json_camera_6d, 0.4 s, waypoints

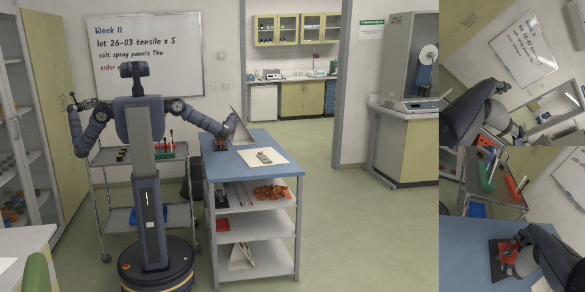R 9 -38 2497, 1 95 32, -84 -17 52, 30, tips 15 16 124, 15 78 125, 7 43 73, -10 40 65, -21 39 59. L -879 -335 2386, 86 -27 44, 50 21 -84, 96, tips 15 12 123, 21 -106 124, 4 -106 125, -13 -107 122, -28 -104 102. Base. Camera 1661, -4 -95 -31
{"right": {"position": [0.009, -0.038, 2.497], "rotation": [-0.547, 0.276, -0.790, -0.837, -0.168, 0.521], "gripper": 0.030, "thumb": [0.015, 0.016, 0.124], "index": [0.015, 0.078, 0.125], "middle": [0.007, 0.043, 0.073], "ring": [-0.010, 0.040, 0.065], "little": [-0.021, 0.039, 0.059]}, "left": {"position": [-0.879, -0.335, 2.386], "rotation": [-0.134, -0.942, -0.308, 0.496, 0.206, -0.844], "gripper": 0.096, "thumb": [0.015, 0.012, 0.123], "index": [0.021, -0.106, 0.124], "middle": [0.004, -0.106, 0.125], "ring": [-0.013, -0.107, 0.122], "little": [-0.028, -0.104, 0.102]}, "base": [0.000, 0.000, 0.000]}

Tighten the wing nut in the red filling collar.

{"right": {"position": [0.028, -0.040, 2.494], "rotation": [-0.556, 0.275, -0.784, -0.830, -0.141, 0.539], "gripper": 0.030, "thumb": [0.015, 0.016, 0.124], "index": [0.015, 0.078, 0.125], "middle": [0.007, 0.043, 0.073], "ring": [-0.010, 0.040, 0.066], "little": [-0.021, 0.039, 0.059]}, "left": {"position": [-0.879, -0.335, 2.386], "rotation": [-0.134, -0.942, -0.308, 0.496, 0.206, -0.844], "gripper": 0.096, "thumb": [0.015, 0.012, 0.123], "index": [0.021, -0.106, 0.124], "middle": [0.004, -0.106, 0.125], "ring": [-0.013, -0.107, 0.122], "little": [-0.028, -0.104, 0.102]}, "base": [0.000, 0.000, 0.000]}
